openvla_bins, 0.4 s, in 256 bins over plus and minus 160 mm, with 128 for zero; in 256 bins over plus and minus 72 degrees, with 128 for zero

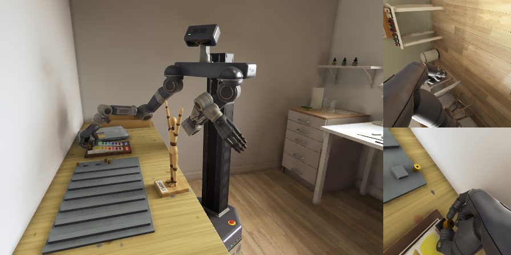R -586 119 1331, -1 96 28, -75 18 -63, 8, tips 18 31 106, 18 64 108, 7 43 72, -10 40 62, -22 40 56. L 200 67 1051, 69 55 47, -14 -54 83, 96, tips 15 12 123, 21 -106 124, 4 -106 125, -13 -107 122, -28 -104 102. Base. Camera 533, 1 -96 -27

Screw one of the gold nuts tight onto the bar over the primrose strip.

127 127 127 128 74 113 1 128 136 125 129 121 125 128 128 128 128 129 131 128 127 128 128 128 128 128 128 128 255 128 128 128 128 128 128 128 128 128 128 128 128 128 128 128 128 128 128
